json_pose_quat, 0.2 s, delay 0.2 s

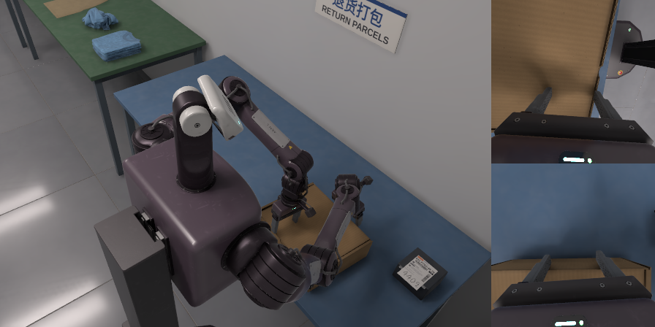R 663 -24 889, 31 -1 -95, -4 -100 0, 88. L 438 72 905, -6 1 -100, -100 7 6, 82. Base. Camera -237 -498 2042, 46 55 -70, 78 -62 4
{"right": {"position": [0.663, -0.024, 0.889], "rotation": [0.001, 0.987, -0.019, 0.158], "gripper": 0.088}, "left": {"position": [0.438, 0.072, 0.905], "rotation": [0.020, 0.681, -0.732, -0.022], "gripper": 0.082}, "base": [0.000, 0.000, 0.000]}

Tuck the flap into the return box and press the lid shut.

{"right": {"position": [0.666, -0.024, 0.906], "rotation": [0.004, 0.987, -0.014, 0.157], "gripper": 0.085}, "left": {"position": [0.436, 0.072, 0.920], "rotation": [0.022, 0.680, -0.732, -0.025]}}
